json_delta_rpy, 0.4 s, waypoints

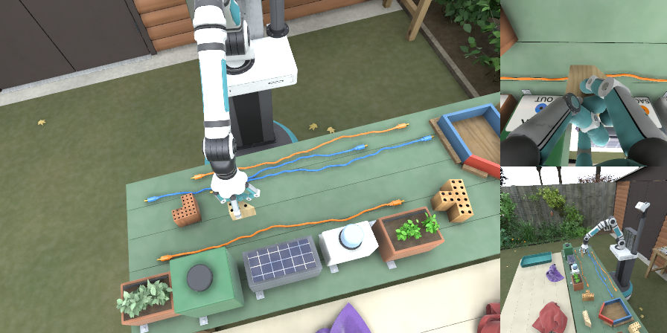R 600 -86 123, 18 -1 -98, 76 64 13, 53, tips 0 30 96, 5 -1 145, 16 22 108, -26 39 147, 15 4 114. Base. Camera 986 -9 1028, -48 -1 -88, 16 98 -10

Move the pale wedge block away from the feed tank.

{"arm": {"position": {"x": -3.4, "y": -0.4, "z": 33.4}, "rotation": {"roll": 0.0, "pitch": 0.1, "yaw": 0.0}, "grip": 0.24, "thumb": {"thumb_x": 0.0, "thumb_y": -2.2, "thumb_z": 4.3}, "index": {"index_x": -11.3, "index_y": 10.6, "index_z": -10.0}, "middle": {"middle_x": 0.3, "middle_y": 0.6, "middle_z": 0.3}, "ring": {"ring_x": 10.1, "ring_y": -12.4, "ring_z": -4.1}, "little": {"little_x": 3.3, "little_y": 1.5, "little_z": -6.6}}}
